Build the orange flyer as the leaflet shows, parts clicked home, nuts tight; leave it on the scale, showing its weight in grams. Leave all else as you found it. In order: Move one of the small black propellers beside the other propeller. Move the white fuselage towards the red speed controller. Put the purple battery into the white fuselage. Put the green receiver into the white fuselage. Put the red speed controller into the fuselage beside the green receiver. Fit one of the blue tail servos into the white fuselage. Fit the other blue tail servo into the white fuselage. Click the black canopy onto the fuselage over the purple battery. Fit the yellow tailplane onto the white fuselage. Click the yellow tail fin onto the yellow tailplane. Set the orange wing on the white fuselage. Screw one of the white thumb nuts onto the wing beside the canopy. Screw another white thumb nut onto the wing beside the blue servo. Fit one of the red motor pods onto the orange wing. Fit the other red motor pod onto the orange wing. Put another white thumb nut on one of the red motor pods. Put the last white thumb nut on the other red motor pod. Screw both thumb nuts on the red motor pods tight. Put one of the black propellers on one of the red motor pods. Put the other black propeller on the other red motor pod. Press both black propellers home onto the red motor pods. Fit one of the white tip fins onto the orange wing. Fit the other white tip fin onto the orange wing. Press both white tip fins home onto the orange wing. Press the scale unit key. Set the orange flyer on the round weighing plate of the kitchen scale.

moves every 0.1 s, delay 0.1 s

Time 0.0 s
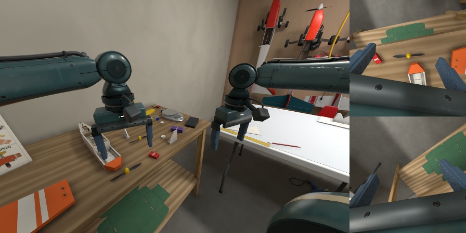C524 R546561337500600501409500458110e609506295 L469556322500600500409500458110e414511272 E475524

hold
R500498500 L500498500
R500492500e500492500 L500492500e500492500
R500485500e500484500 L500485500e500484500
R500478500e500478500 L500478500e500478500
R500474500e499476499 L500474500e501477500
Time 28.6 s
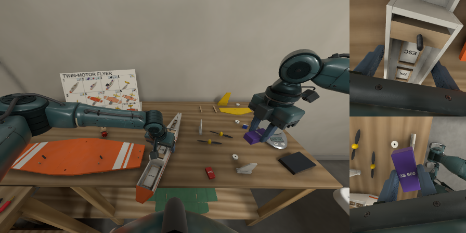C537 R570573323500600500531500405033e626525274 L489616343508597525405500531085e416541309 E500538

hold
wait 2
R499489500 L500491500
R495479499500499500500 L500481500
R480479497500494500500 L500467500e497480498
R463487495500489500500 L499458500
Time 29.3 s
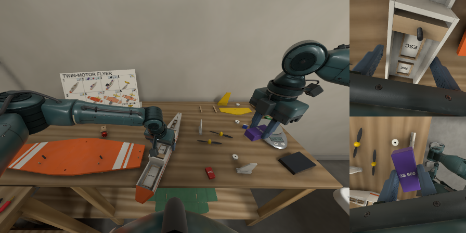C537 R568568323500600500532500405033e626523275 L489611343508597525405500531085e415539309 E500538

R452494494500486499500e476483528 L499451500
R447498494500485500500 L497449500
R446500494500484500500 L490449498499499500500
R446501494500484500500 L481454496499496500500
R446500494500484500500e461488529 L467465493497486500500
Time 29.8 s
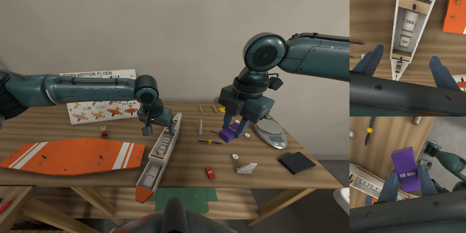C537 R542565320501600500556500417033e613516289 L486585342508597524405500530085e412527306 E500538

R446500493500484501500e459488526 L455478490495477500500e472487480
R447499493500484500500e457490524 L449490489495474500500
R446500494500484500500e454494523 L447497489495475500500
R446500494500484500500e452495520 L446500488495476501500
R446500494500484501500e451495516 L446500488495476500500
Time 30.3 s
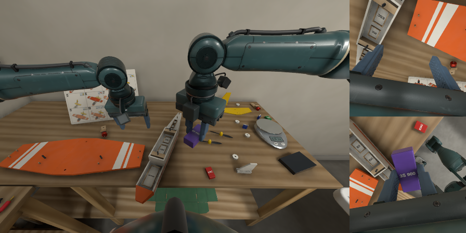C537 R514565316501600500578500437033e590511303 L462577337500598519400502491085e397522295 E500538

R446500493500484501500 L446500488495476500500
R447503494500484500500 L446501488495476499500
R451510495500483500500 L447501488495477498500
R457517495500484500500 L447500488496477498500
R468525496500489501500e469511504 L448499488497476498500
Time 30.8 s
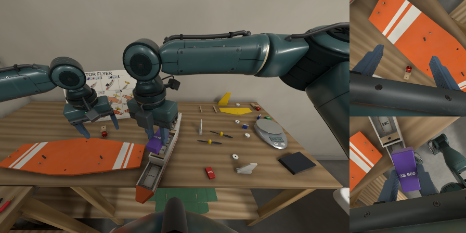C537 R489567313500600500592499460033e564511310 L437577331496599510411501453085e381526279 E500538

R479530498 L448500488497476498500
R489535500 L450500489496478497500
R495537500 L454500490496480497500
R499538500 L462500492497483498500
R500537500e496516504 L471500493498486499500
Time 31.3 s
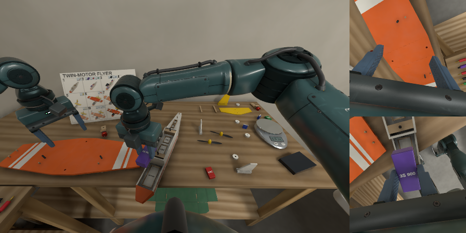C537 R478585311500600500595500469033e553519312 L409577324499600502440501420085e371532261 E500538

R501537501501500500500 L481500496499491500500
R501537501 L488500497499495500500
R500534500 L494500499
R500529500
R500520500 L500500500500500500500
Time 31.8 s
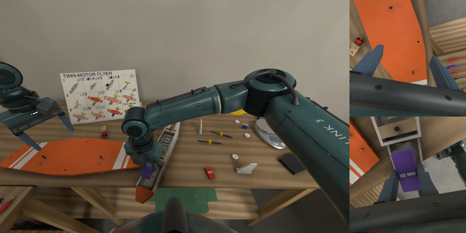C537 R478604311500600500595500469033e551529314 L401577322500600500450500413085e370534255 E500538

R500512501
R500505500
hold
R500500500
hold
R500501500
R499505499
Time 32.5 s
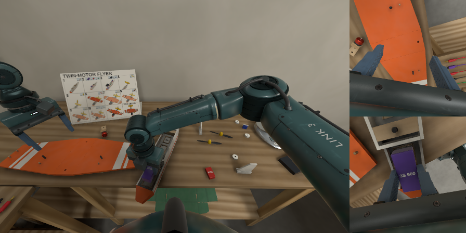C537 R478609311500600501595500469033e550533315 L401577322500600500450500413085e370534255 E500538

R499510497e496503500
R499510497e497503500
R499508499e498503500
R500506500e499504500
R500505501e500503500
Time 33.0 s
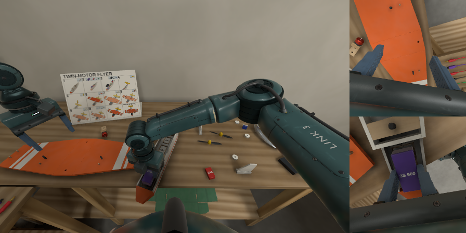C537 R478614310500600500595500469033e549535315 L401578322500600500450500413085e370534255 E500538

R500505500e500502500
R500505500500500500510e499502500
R500504500500500500509e499501500
hold
hold
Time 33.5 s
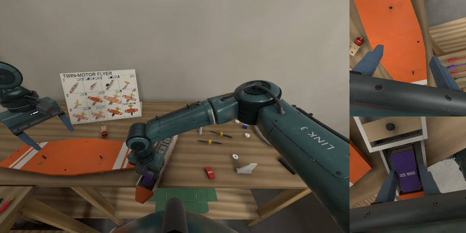C537 R478615311500600500595500469043e549535315 L401577322500600500450500413085e370534256 E500538

hold
hold
R501490500500500500500
R504479500500501500500
R517473502500510500500
R533474504500519500500
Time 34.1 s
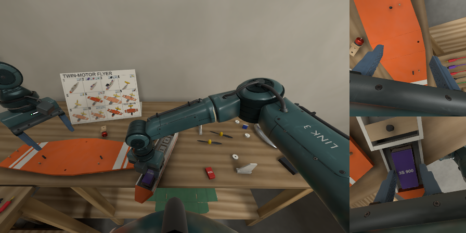C537 R478612311500600500595500468042e550533315 L401577322500600500450500413085e370534255 E500538

R545476506500525500500e547481498
R550479506500527500500e550480494
R551480506500529500500
R551481506500529500500
R551481506500529500500
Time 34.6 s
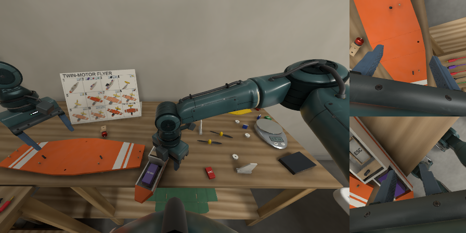C537 R500599314500600500573501432042e573524313 L401577322500600500450500413085e370534256 E500538

R551481506500528500500e549487479
R551480506500528500500
R551480506500528499500
R551481506500528499500
R550481506500528500500
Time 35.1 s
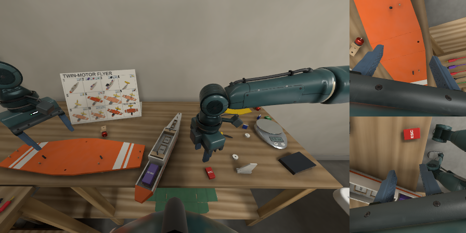C537 R527589317500600500530501404042e599518301 L401577322500600500450500413085e370534256 E500538

R550480506500528500500e537498466
R550480506500528500500e533498465
R549481507500528500500e529500466
R547482506500527500500
R540485505500523499500
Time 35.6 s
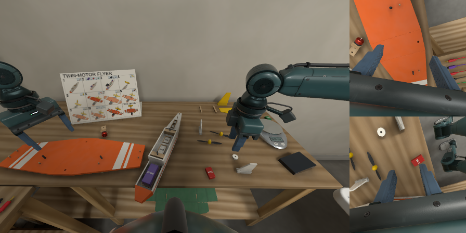C537 R551580320500600500484500401042e619518283 L401577322500600500450500413085e370534256 E500538

R532488504499518499500
R522492504500512500500
R513495502500507500500
R506497501500503499500
hold
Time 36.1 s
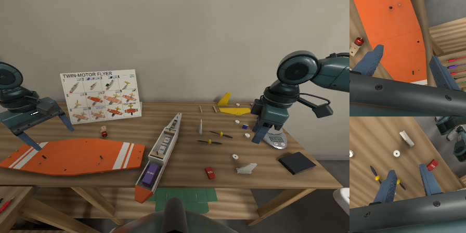C537 R569573323500600500451500413042e626520273 L401577322500600500450500413085e370534256 E500538

R500500500500500500500
hold
hold
B500497502
B499493507
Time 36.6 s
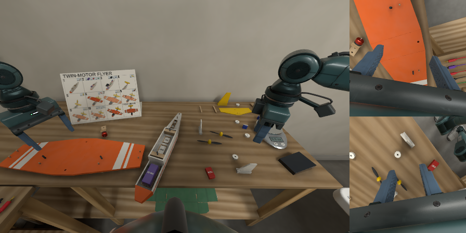C537 R570573323500600500450500413042e626520273 L401577322500600500450500413085e370534256 E500538

L501500500 B499488512
B499483517
B499478522
B498474526
B498470530
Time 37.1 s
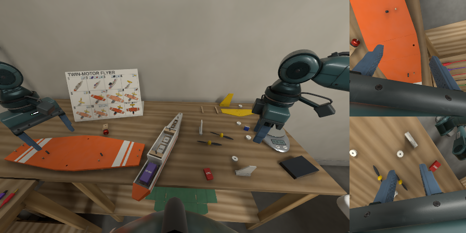C537 R570573323500600500451500413042e626520273 L401577322500600500450500413085e370534255 E500538

B498467533
B498465535
B498463537
B498462538
B498461539
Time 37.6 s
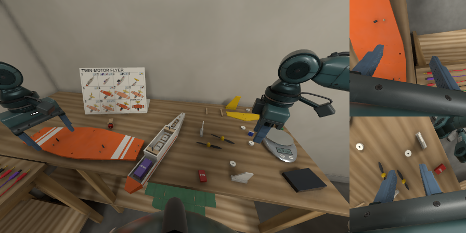C537 R570573323500600500451500413042e626520273 L401577322500600500450500413085e370534256 E500538

B498461538
B498462537
B498464535
B498467533
B498470531
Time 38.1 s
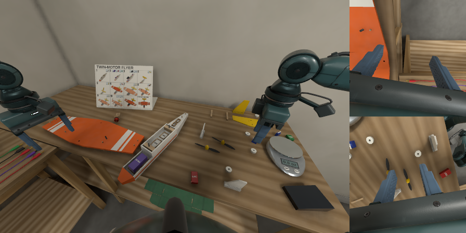C537 R570573323500600500451500413042e626520273 L401577322500600500450500413085e370534256 E500538

B499473527
B499477523
B499482518
B499487514
B499491509
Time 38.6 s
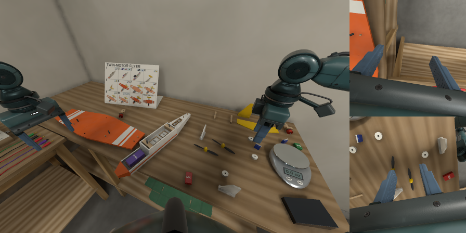C537 R569573323500600500451500413042e626520273 L401577322500600500450500413085e369534255 E500538

hold
hold
hold
hold
hold
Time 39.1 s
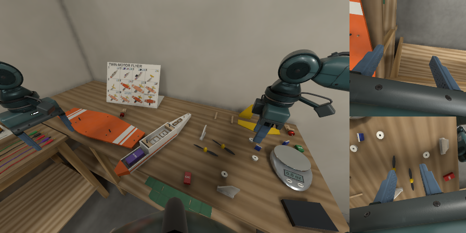C537 R570573323500600500451500413042e626520273 L401577322500600500450500413085e370534256 E500538

hold
R501489500
R504481501500501500500
R518489505500508500500
R533505510500517500500
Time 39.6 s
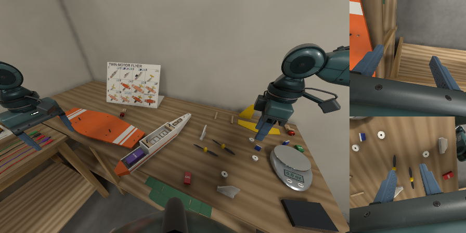C537 R570569323500600500450500413042e626519273 L401577322500600500450500413085e370534256 E500538

R544517512500522500500
R547522513500522500500
R547524513500522500500
R546524514500522500500e507510487
R546524514500522500500e505507490
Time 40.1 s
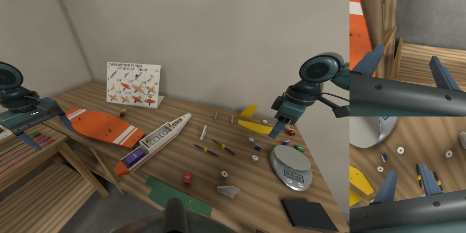C537 R592577329500600499423499436042e631527265 L401577322500600500450500413085e370534256 E500538

R547523514501522500500
R547524513501522499500
R547523513500523499500
R546523514500523500500
R546523515500522500500
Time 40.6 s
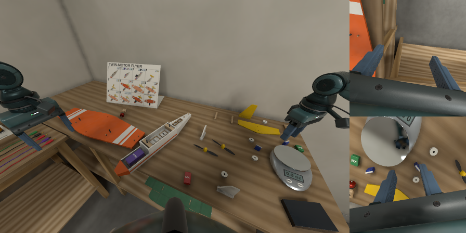C537 R616589336500600500404500472042e633531263 L401577322500600500450500413085e370534256 E500538

R546523514500522500500
R546523514501522499500e494501515
R546523514501522499500
R546522515501522499500
R541521513500520500500
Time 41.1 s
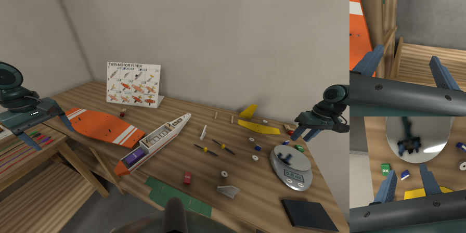C537 R641601343500600500401500512042e630533270 L401577322500600500450500413085e370534256 E500538

R533520512501517500500
R520518508501510500500
R508516504
R501509502
hold
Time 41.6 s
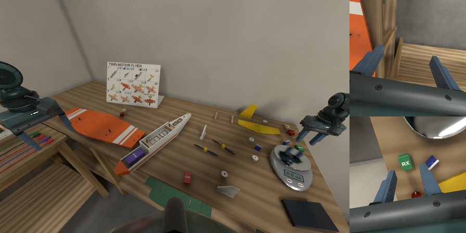C537 R656612347499600500407500536042e624539281 L401577322500600500450500413085e370534255 E500538

hold
R500500500
R500501499
R501506499500497500500
R502511499500495499500
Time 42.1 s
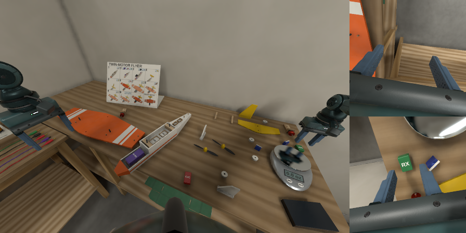C537 R656613347500600500406500535042e624540281 L401577322500600500450500413085e370534256 E500538

R501516499500495499500
R500519499
R500517500
R500513500
hold
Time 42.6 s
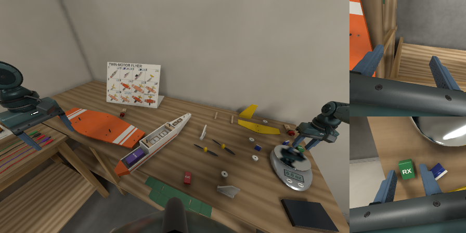C537 R656621346501600500405501530042e623544282 L401577322500600500450500413085e370534256 E500538

R500502500
hold
R500500500500500500478
hold
hold
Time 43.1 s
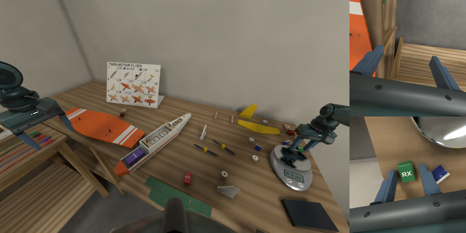C537 R656622346501600500405501530036e623544283 L401577322500600500450500413085e370534256 E500538

hold
hold
hold
R500500500500500500496
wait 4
R500490500
R499478500
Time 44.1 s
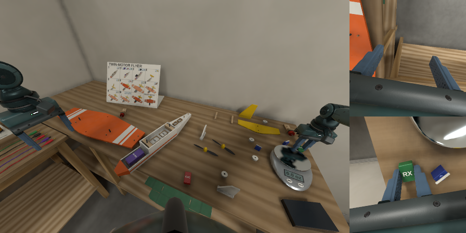C537 R656622346501600500405501530023e623544283 L401577322500600500450500413085e370534256 E500538

R495465500e505479492 Le500499500
R489459500499498501500
R476461502499490501500
R464469503500481500500
R453481503500476500500
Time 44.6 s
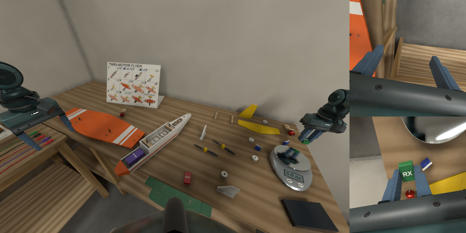C537 R651606347500600500403500525023e626535278 L401577322500600500450500413085e370534256 E500538

R448491504500474500500
R446498505500474500500e499493500
R446500505500474500500e496492506
R445500505500475501500
R446500505500475501500
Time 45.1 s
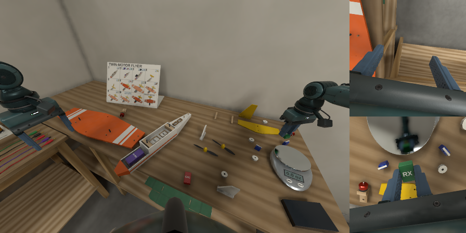C537 R624600350501600500402501479023e627531276 L401577322500600500450500413085e370534256 E500538

R446500505500475500500
R446500505499475500500
R445500505499475500500e485494520
R446500505500475501500e484493520
R446499505500475501500
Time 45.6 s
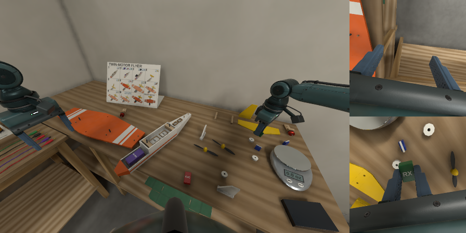C537 R596600352500600500421500438023e621529284 L401577322500600500450500413085e370534256 E500538

R446500505500475500500
R446500505500475500500
R446499505500475500500e474497524
R446500505500475501500e471496524
R446500506500475501500
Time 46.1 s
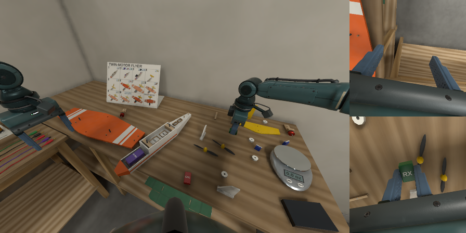C537 R567600355500600500457500410023e610528296 L401577322500600500450500413085e370534256 E500538

R446500506500475500500
R446499506500475500500
R446499505500475500500e463502520
R446499505500475500500e460500518
R446500506501475500500e457502517
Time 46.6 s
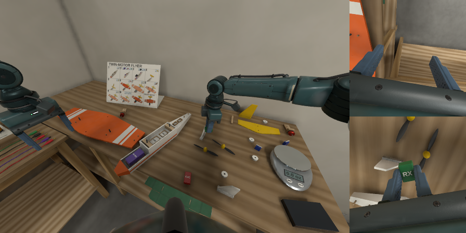C537 R538600357500600499501499400023e592528307 L401577322500600500450500413085e370534256 E500538

R446500506500476500500e456505514
R446500506500476501500e454506512
R445499505500475501500e452506509
R445500505501475500500
R446499505501475500500
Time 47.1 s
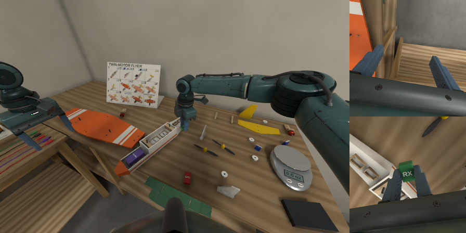C537 R510600360499600499545499411023e568530314 L401577322500600500450500413085e370534256 E500538

R452500505500477500500
R460501505500481500500
R475508503500488500500
R488512501501495501500
R498509501
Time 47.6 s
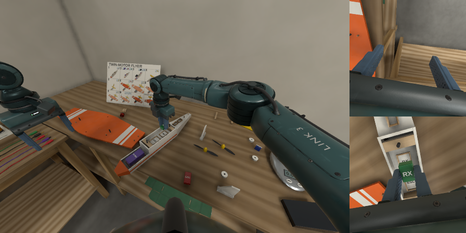C537 R488601362500600499573499432023e544536314 L401577322500600500450500413085e370534256 E500538

R501503501
hold
hold
R500505500
R500511501
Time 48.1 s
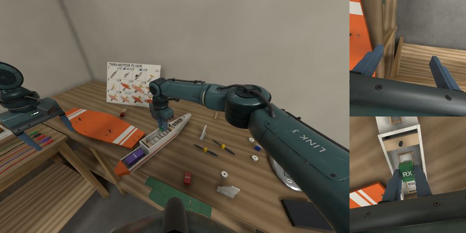C537 R487604362499600500574501433023e544538314 L401577322500600500450500413085e370534256 E500538

R500513501500501500500
R500511501e496503499 Le500500500
R500508500
R500506500
R500505500
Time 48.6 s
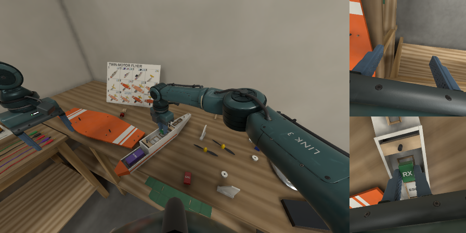C537 R487609363499600500574500432023e543540314 L401577322500600500450500413085e370534256 E500538

R500505500
R500506500
R500506500499500500510
R500504500499500500509
hold
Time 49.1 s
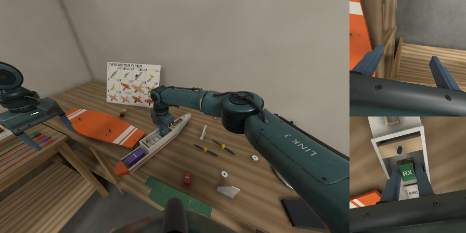C537 R487612363499600499574500432032e542542314 L401577322500600500450500413085e370534255 E500538

hold
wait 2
R500490500 L501490500
R503479500 L504481499500501500460
R513471499501501499500 L520486498500506500500
R527470498501503498497 L536500496500511500500
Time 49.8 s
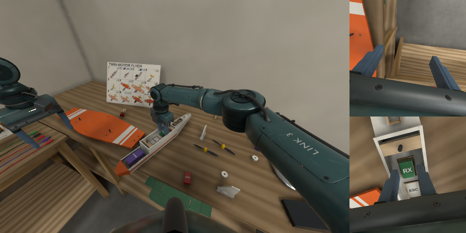C537 R487608363499600499574500432032e543540314 L402573322500600500450500414085e370533256 E500538

R541480498501504498500e543478503 L547511495500515500500
R551492497501505498500e550484501 L551516494500516500500
R555500497501505498500e551489498 L551518494500516500500
R555500497501505498500e549492495 L551518494500516500500
R555500497501505498500e546492492 L551517494500516500500
